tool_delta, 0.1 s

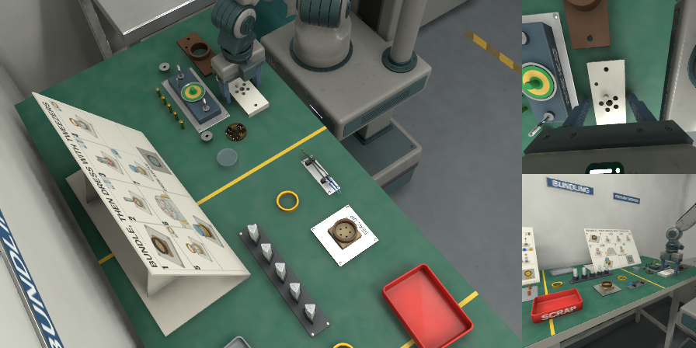R -90 965 790, -1 100 0, 83 0 57, 73. Camera 980, -4 86 50, 100 5 0

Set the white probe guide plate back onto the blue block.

R500500500500500500473
